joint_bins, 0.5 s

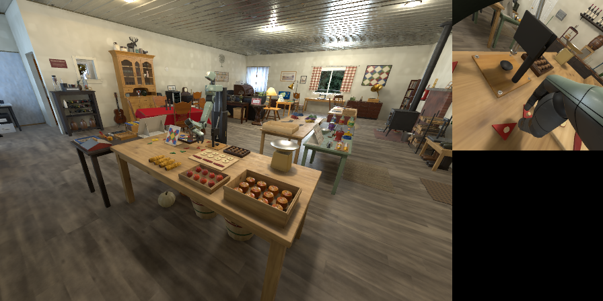R joints -17 36 79 40 -114 -79, 587 272 85, 0 -2 -100, -39 92 -2, 10, tips 20 35 149, 21 77 151, 8 52 89, -13 49 79. Torso joints 598. Base. Camera 1933 1595 756, -76 -53 -38, -59 81 3

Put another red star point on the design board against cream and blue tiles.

113 156 60 120 144 83 23 128 128 128 128 128 128 128 128 128 128 128 128 128 128 128 128
